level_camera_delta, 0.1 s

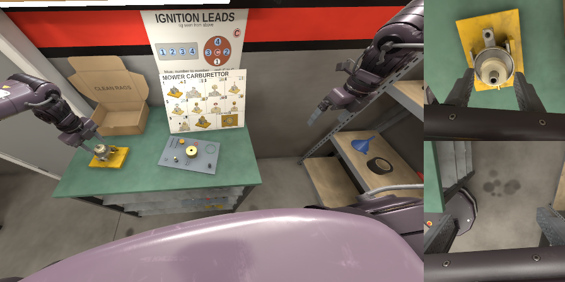R 404 364 343, 0 100 0, 98 0 18, 110. L -502 517 335, 0 100 0, 31 0 95, 52. Base. Camera 632, 0 82 57, 100 0 0

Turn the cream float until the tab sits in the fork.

R500500500500500500500 L500512500500500500500 B500500500
